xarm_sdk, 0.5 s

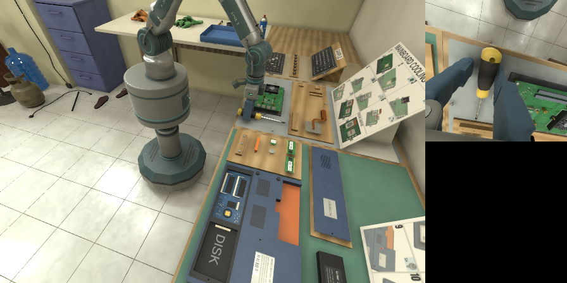R 513 -247 833, 1 0 -100, 19 98 0, 44. Base. Camera 449 -961 1360, -9 69 -72, 99 15 2
arm.set_servo_cartesian([512.6, -247.1, 833.1, 179.8, 0.7, 169.1])
arm.set_gripper_position(415)
base.move(0.0, 0.0, 0.0)

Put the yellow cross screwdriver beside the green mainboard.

arm.set_servo_cartesian([512.8, -247.2, 832.4, 179.9, 0.6, 169.1])
arm.set_gripper_position(198)
